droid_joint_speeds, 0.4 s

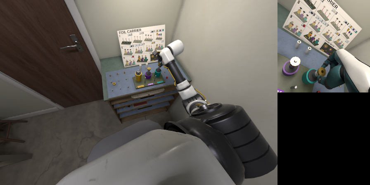R joints 16 35 105 24 -83 22, 501 -421 159, 0 0 -100, 96 -26 0, 12, tips 15 28 124, 15 64 126, 7 45 62, -10 43 56, -22 42 51. Torso joints 404. Base. Camera 58 -34 672, 47 -22 -86, -42 -91 0

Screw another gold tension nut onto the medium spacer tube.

[-0.04, -0.03, -0.04, -0.03, 0.08, -0.02, 1.00, 0.000, 0.000, 0.000, 0.000, 0.000, 0.000, 0.000, 0.000, 0.000, 0.000, 0.000, 0.000, 0.000, 0.000, 0.000, 0.000, 0.000, 0.000, 0.000]
